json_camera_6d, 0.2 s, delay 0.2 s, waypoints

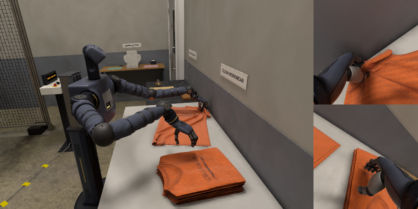R 147 195 1013, 5 93 36, 99 1 -16, 60, tips 15 9 124, 21 84 125, 4 84 125, -12 85 122, -28 87 109. L 390 55 1646, 11 93 36, -99 12 -1, 3, tips 15 -41 124, 21 -58 125, 4 -59 126, -13 -52 122, -28 -54 109. Base. Camera 1499, -5 -93 -36
{"right": {"position": [0.147, 0.195, 1.013], "rotation": [0.155, -0.360, 0.920, 0.987, 0.007, -0.164], "gripper": 0.060, "thumb": [0.015, 0.009, 0.124], "index": [0.021, 0.084, 0.125], "middle": [0.004, 0.084, 0.125], "ring": [-0.012, 0.085, 0.122], "little": [-0.028, 0.087, 0.109]}, "left": {"position": [0.390, 0.055, 1.646], "rotation": [0.053, 0.358, -0.932, -0.992, 0.123, -0.009], "gripper": 0.003, "thumb": [0.015, -0.041, 0.124], "index": [0.021, -0.058, 0.125], "middle": [0.004, -0.059, 0.126], "ring": [-0.013, -0.052, 0.122], "little": [-0.028, -0.054, 0.109]}, "base": [0.000, 0.000, 0.000]}

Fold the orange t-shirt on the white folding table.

{"right": {"position": [0.147, 0.195, 1.013], "rotation": [0.155, -0.360, 0.920, 0.986, 0.006, -0.164], "gripper": 0.060, "thumb": [0.015, 0.009, 0.124], "index": [0.021, 0.084, 0.125], "middle": [0.004, 0.084, 0.125], "ring": [-0.012, 0.085, 0.122], "little": [-0.027, 0.087, 0.110]}, "left": {"position": [0.389, 0.039, 1.642], "rotation": [0.052, 0.353, -0.934, -0.963, 0.265, 0.046], "gripper": 0.000, "thumb": [0.019, -0.069, 0.111], "index": [0.020, -0.041, 0.119], "middle": [0.005, -0.049, 0.122], "ring": [-0.013, -0.051, 0.121], "little": [-0.028, -0.055, 0.109]}, "base": [0.000, 0.000, 0.001]}
